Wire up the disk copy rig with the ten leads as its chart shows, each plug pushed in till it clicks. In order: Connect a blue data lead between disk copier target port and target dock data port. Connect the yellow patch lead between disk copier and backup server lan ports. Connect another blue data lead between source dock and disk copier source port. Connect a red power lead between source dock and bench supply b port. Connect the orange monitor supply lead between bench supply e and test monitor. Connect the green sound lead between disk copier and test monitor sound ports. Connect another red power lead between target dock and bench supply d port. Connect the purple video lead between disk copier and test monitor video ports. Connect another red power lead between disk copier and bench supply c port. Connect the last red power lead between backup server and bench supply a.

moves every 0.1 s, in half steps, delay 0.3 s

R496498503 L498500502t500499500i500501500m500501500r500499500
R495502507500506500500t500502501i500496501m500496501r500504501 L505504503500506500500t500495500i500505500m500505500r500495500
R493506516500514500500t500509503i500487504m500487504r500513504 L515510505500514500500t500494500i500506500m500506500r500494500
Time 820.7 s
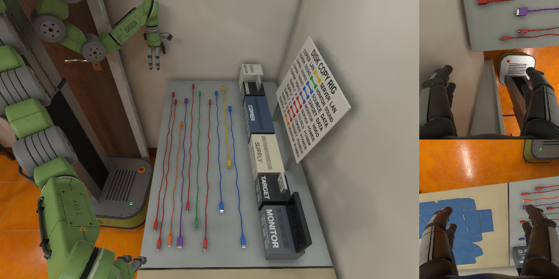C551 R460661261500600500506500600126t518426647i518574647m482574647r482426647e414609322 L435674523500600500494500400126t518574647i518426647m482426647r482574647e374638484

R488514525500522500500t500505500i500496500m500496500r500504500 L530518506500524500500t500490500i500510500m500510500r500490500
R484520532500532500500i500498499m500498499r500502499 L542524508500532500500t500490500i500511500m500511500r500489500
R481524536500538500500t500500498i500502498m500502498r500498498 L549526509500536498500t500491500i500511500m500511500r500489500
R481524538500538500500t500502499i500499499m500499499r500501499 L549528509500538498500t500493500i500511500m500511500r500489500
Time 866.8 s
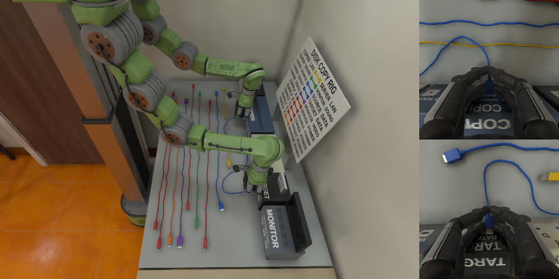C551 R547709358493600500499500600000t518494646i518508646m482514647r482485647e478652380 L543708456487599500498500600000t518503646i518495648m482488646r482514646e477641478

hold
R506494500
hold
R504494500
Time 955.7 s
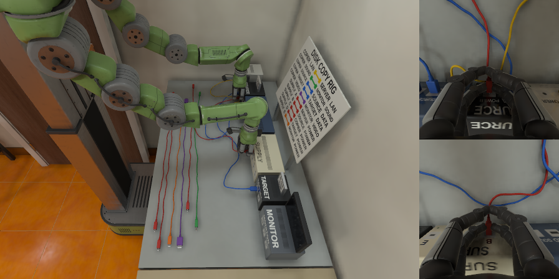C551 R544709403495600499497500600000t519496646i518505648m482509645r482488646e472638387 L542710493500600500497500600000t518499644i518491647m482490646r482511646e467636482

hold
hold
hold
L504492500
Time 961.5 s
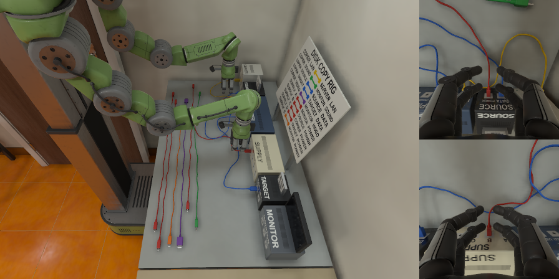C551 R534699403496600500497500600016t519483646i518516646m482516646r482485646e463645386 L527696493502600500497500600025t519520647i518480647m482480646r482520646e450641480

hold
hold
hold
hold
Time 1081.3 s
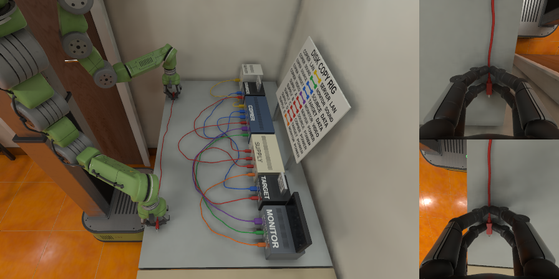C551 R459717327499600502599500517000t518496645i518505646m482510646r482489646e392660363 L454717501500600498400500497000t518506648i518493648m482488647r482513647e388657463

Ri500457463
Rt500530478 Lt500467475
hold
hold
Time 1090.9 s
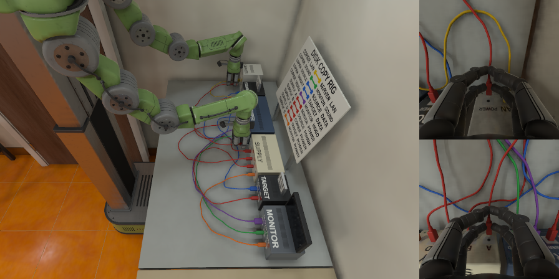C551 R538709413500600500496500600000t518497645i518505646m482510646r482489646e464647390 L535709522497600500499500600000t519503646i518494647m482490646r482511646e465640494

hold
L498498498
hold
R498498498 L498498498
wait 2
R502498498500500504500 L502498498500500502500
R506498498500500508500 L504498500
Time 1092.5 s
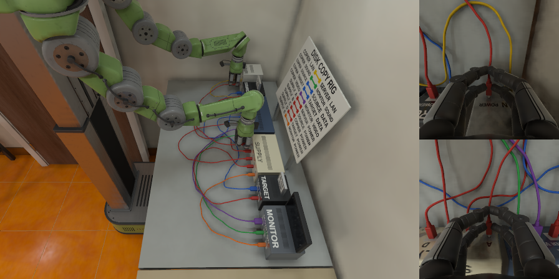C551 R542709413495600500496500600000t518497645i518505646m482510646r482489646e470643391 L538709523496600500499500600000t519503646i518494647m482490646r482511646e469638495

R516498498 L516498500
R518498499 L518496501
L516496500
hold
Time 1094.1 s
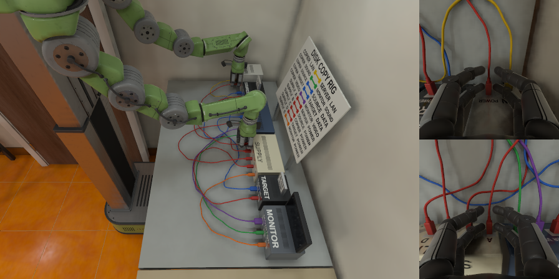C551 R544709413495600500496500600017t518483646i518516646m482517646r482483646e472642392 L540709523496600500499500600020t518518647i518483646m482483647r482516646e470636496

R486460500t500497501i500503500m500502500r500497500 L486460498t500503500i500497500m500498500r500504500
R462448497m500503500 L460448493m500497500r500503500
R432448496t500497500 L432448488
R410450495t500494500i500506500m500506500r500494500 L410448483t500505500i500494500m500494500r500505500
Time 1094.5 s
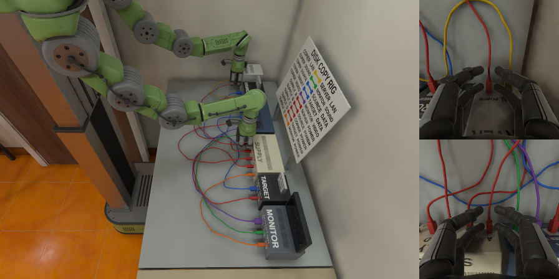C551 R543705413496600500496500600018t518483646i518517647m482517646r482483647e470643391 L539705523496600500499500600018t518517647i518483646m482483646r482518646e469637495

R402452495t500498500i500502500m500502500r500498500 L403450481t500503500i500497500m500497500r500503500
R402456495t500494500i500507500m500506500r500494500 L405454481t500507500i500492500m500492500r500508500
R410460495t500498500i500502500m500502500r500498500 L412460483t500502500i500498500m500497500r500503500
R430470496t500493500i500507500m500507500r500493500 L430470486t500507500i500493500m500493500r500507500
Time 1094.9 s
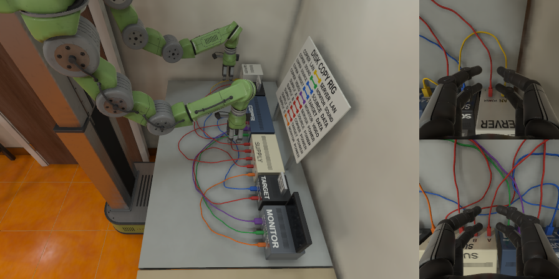C551 R529696412497600500496500600027t518478647i518521647m482522647r482478647e461648389 L525695521497600500499500600028t518522647i518478646m482478647r482521646e458641492

R452480499i500506500m500506500r500494500 L452480489
R476490499t500495500e482482495 L476488495e488498496
hold
R498500498 L498500500
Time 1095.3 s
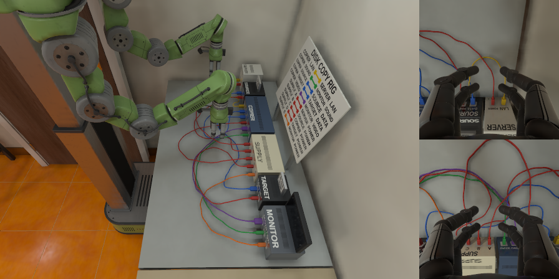C551 R511687412497600500496500600040t518472647i518528647m482528647r482472647e445650386 L508687517497600500499500600042t518529647i518471646m482471647r482529647e441643486

hold
hold
hold
L496498498
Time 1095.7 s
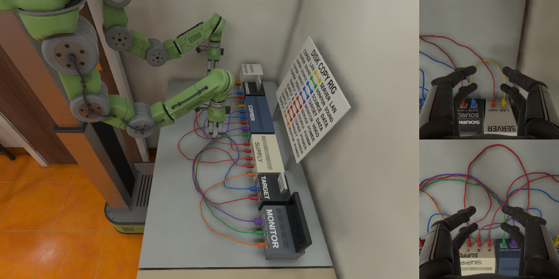C551 R510687412495600500496500600045t518469647i518531647m482530647r482470647e444648386 L507687517496600500499500600045t518531647i518469646m482470647r482530647e441643486

R496498498 L496498498
hold
L498498498
hold
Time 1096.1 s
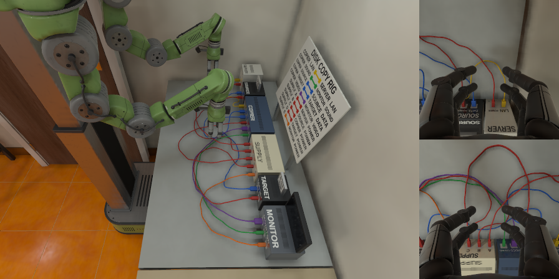C551 R510687411495600500496500600045t518469647i518531647m482530647r482470647e444648386 L507687517496600500499500600045t518531647i518469646m482470647r482530647e441643486

hold
hold
hold
hold
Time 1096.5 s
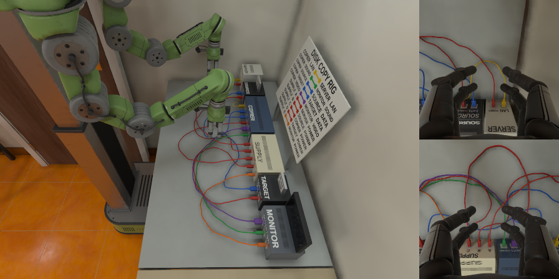C551 R510687411495600500496500600045t518469647i518531647m482530647r482470647e444648386 L507687517496600500499500600045t518531647i518469646m482470647r482530647e441643486

hold
hold
hold
hold
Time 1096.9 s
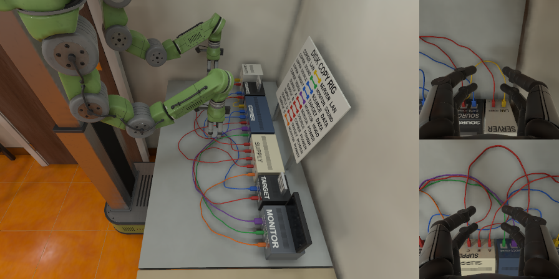C551 R510687411495600500496500600045t518469647i518531647m482530647r482470647e444648386 L507687517496600500499500600045t518531647i518469646m482470647r482530647e441643486

done
